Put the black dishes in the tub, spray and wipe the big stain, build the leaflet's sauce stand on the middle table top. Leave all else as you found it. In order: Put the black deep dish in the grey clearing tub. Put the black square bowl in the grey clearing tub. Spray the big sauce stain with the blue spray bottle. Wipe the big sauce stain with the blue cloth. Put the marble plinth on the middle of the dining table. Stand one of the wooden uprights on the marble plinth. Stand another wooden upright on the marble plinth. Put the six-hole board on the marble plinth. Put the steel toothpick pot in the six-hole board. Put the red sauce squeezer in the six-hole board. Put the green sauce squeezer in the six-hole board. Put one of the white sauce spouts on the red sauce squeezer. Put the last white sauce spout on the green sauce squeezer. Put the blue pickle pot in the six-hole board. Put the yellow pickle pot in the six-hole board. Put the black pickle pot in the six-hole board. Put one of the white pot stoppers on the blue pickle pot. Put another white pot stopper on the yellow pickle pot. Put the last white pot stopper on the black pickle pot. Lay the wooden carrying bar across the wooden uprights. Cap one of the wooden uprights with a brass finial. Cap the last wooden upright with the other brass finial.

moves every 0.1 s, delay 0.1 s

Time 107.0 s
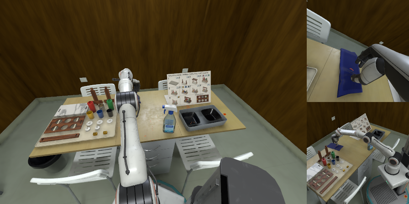C540 R453670491500600500513500599067t520523680i531617678m505606679r482599674l461597656e476590358 E432539

Rt500452472i499538477m500548476r501563472l495567464
Rt502478483i500519486r501533480l497545467
Ri500506495m500510492r501513490l502519480
Rt501497495r500506495l502506492
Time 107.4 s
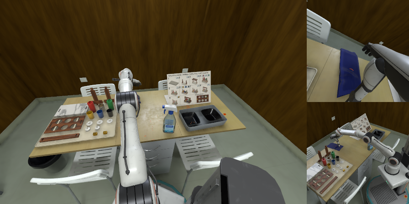C540 R453670491500600500513500599137t520451654i530682649m505679653r482680648l454674623e476590358 E432539

Rt500499498
hold
hold
hold
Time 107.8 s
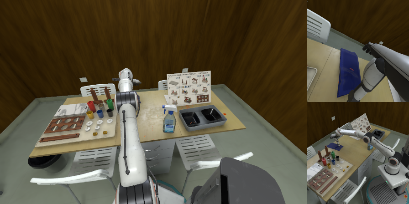C540 R453670491500600500513500599137t521447649i530685647m505685648r482686643l456679616e476590358 E432539

R500494499e500496500
R500487499e500488500
R501479499e500481500
R501476499e500478500
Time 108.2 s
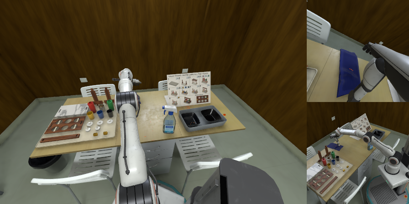C540 R452670491500600500513500599137t521447649i530685647m505685648r482686643l456679616e476590358 E432539

R501478499e500480500
R500484499e500486500
hold
hold
